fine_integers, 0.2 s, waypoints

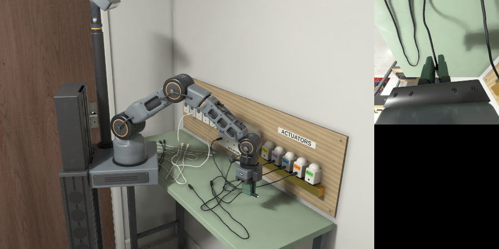R 515 -309 107, 3 -3 -100, 80 61 0, 11. Base. Camera 158 -1516 837, 10 93 -35, 99 -10 0
51488,-30853,10736,13783,27786,-269,1105,0,0,0

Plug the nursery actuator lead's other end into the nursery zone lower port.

49694,-19402,12546,6561,30250,-151,0,-15,0,1
